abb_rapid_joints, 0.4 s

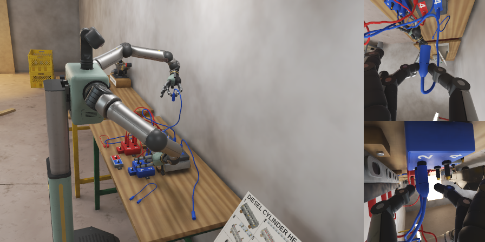R joints 61 56 -100 97 -34 39 -63, 391 -115 98, -25 85 -47, -96 -27 3, 34, tips 0 -26 144, 23 100 132, 0 25 146, -23 101 130. L joints 114 31 -117 71 -46 70 -45, 604 81 433, -28 -73 -63, 93 -36 0, 11, tips 0 14 144, 23 -77 145, 0 -15 146, -23 -77 145. Torso joints 886. Base. Camera -190 -1623 1026, 42 82 -38, 90 -42 9
T_ROB_R: MoveAbsJ [61.2,56.4,-100.3,97.3,-33.9,38.7,-63.4], vmax, fine, tool0;
T_ROB_R: g_MoveTo 33.9;
T_ROB_R: Set_thumb [0.0,-26.4,144.4];
T_ROB_R: Set_index [23.0,100.1,131.5];
T_ROB_R: Set_middle [0.0,25.3,146.3];
T_ROB_R: Set_ring [-23.0,101.3,130.1];
T_ROB_L: MoveAbsJ [114.2,30.9,-117.4,70.8,-45.8,70.3,-44.8], vmax, fine, tool0;
T_ROB_L: g_MoveTo 11.0;
T_ROB_L: Set_thumb [0.0,14.0,144.5];
T_ROB_L: Set_index [23.0,-77.5,145.0];
T_ROB_L: Set_middle [0.0,-14.7,145.6];
T_ROB_L: Set_ring [-23.0,-77.2,145.3];
Set_torso [885.7];
Set_base [0.0,0.0,0.0];

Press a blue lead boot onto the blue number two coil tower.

T_ROB_R: MoveAbsJ [66.9,73.4,-97.1,111.3,-37.7,33.5,-57.8], vmax, fine, tool0;
T_ROB_R: g_MoveTo 34.1;
T_ROB_R: Set_index [23.0,102.6,128.8];
T_ROB_R: Set_middle [0.0,25.2,147.0];
T_ROB_R: Set_ring [-23.0,104.0,127.6];
T_ROB_L: MoveAbsJ [111.2,31.3,-118.2,70.7,-44.1,69.3,-46.6], vmax, fine, tool0;
T_ROB_L: g_MoveTo 0.1;
T_ROB_L: Set_thumb [0.0,-4.8,135.9];
T_ROB_L: Set_index [23.0,-77.6,144.9];
T_ROB_L: Set_middle [0.0,16.0,128.0];
T_ROB_L: Set_ring [-23.0,-76.8,146.0];
Set_base [0.1,-0.1,0.0];
